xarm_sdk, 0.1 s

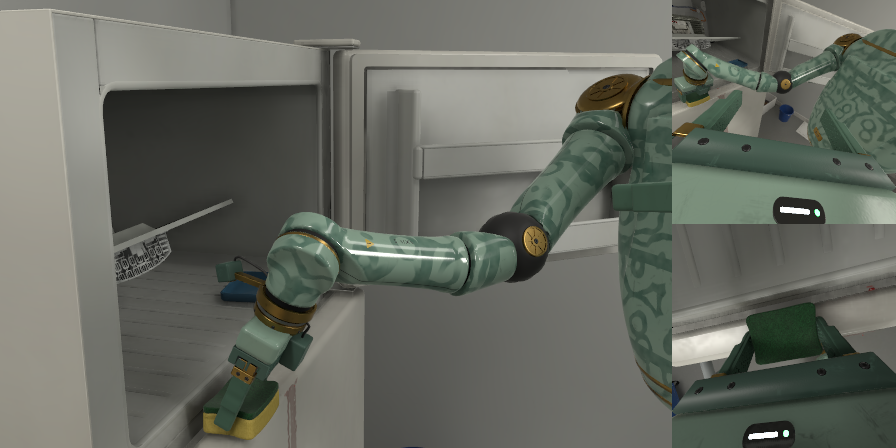R 633 -260 -12, 29 -31 -91, -71 -71 1, 81. L 384 116 277, -28 -94 -19, -96 27 4, 110. Camera 880 424 365, -47 -85 -22, -88 48 0
right.set_servo_cartesian([633.4, -259.9, -11.9, 179.1, -25.0, -44.5])
right.set_gripper_position(628)
left.set_servo_cartesian([383.7, 115.7, 276.7, 166.6, -78.9, -92.7])
left.set_gripper_position(850)

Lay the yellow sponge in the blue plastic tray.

right.set_servo_cartesian([621.2, -281.2, -12.9, 179.5, -25.0, -44.6])
right.set_gripper_position(618)
left.set_servo_cartesian([383.5, 115.6, 276.7, 166.8, -78.9, -92.9])
